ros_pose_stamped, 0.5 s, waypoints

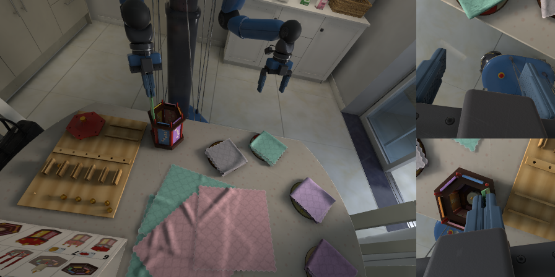R 441 -159 288, 41 10 -91, 23 -97 0, 4. L 365 340 243, 26 0 -97, 0 -100 0, 94. Base. Camera 965 -120 768, -55 22 -81, 16 98 15
right_pose: {position: {x: 0.4406, y: -0.1587, z: 0.2881}, orientation: {x: -0.970, y: -0.114, z: -0.214, w: 0.024}}
right_gripper: {position: 0.0037}
left_pose: {position: {x: 0.3646, y: 0.3397, z: 0.2428}, orientation: {x: -0.991, y: 0.002, z: -0.131, w: 0.001}}
left_gripper: {position: 0.0940}
base: {forward: 0.0000, left: 0.0000, turn_left: 0.000}

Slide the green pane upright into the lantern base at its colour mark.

right_pose: {position: {x: 0.4398, y: -0.1580, z: 0.2072}, orientation: {x: -0.969, y: -0.118, z: -0.214, w: 0.025}}
right_gripper: {position: 0.0000}
left_pose: {position: {x: 0.3646, y: 0.3396, z: 0.2428}, orientation: {x: -0.991, y: 0.002, z: -0.131, w: 0.001}}
base: {forward: 0.0001, left: -0.0001, turn_left: 0.000}
